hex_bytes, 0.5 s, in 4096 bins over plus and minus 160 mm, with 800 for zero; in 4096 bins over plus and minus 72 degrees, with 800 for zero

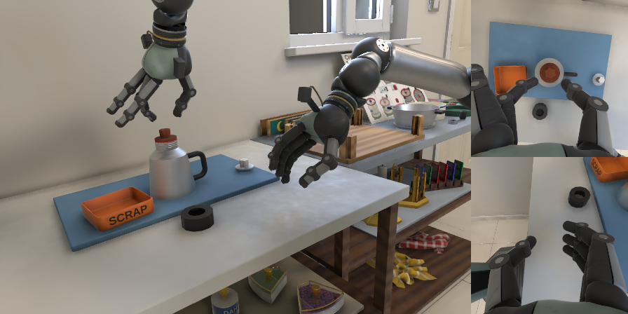R 89 212 561, -63 65 -43, -57 -2 82, 44, tips 0 -32 145, 23 30 147, 0 30 147, -23 30 147. L -154 100 676, -25 90 35, 82 0 58, 37, tips 0 29 145, 23 -100 131, 0 -26 147, -23 -99 132. Base. Camera 293, -2 29 96, 100 8 0

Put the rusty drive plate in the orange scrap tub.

800800800800800800A778008008008008008008008008008008008007DD7FC9428047FF803B34800800800800800800800800800800800800800800800
